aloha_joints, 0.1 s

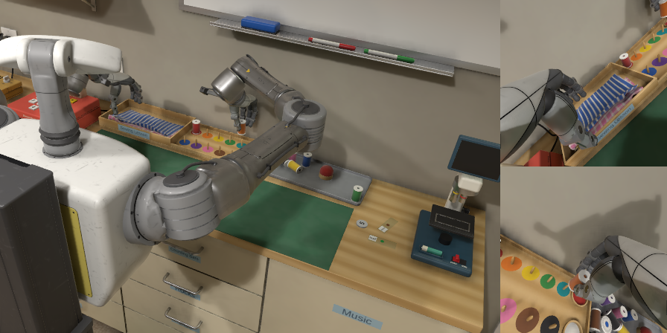R joints 86 36 -72 74 -128 70 -114, 776 -40 106, 12 -2 -99, 99 -8 12, 20, tips 15 32 134, 25 68 136, 7 69 135, -11 62 131. L joints 101 83 -121 117 42 -26 75, 672 339 118, 13 -3 -99, -96 23 -14, 77, tips 11 -4 134, 25 -97 135, 6 -98 135, -12 -98 131. Torso joints 612. Base. Camera -465 -562 851, 77 30 -56, 40 -91 7
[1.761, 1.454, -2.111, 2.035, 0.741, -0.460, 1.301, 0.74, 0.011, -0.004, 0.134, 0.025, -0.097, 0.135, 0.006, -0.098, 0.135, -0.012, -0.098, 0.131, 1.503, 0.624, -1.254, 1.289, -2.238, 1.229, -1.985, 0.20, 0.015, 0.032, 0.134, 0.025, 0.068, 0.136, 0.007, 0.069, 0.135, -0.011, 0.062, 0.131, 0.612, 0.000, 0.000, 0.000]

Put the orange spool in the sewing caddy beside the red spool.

[1.761, 1.454, -2.111, 2.035, 0.742, -0.459, 1.301, 0.74, 0.011, -0.005, 0.133, 0.025, -0.097, 0.135, 0.006, -0.098, 0.135, -0.011, -0.098, 0.131, 1.531, 0.514, -1.260, 1.189, -2.252, 1.222, -1.985, 0.05, 0.015, 0.047, 0.130, 0.024, 0.059, 0.133, 0.007, 0.065, 0.133, -0.011, 0.062, 0.131, 0.612, 0.000, 0.000, 0.000]
